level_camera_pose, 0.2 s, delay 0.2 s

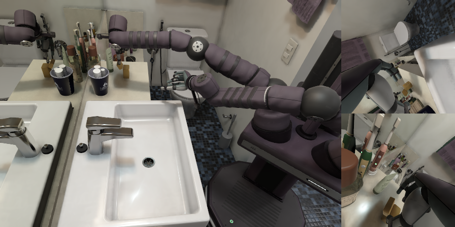R -219 629 1089, 3 100 1, -17 0 99, 39, tips 15 4 140, 15 80 141, 7 35 80, -9 32 70, -22 32 62. L 41 614 851, -87 40 29, -41 -24 -88, 62, tips 15 -3 140, 23 -80 140, 7 -81 140, -9 -32 70, -22 -32 62. Camera 741, 7 68 73, 100 -10 0
R445657522503600501483500599039t500500500i500500500m500500500r500500500l500500500 L510653463413540529459476412062t500500500i500500500m500500500r500500500l500500500

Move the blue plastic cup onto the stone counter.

R445656522503600501483500599039t500499500l500501500 L510652463413540529459476412063t500501500r500500499
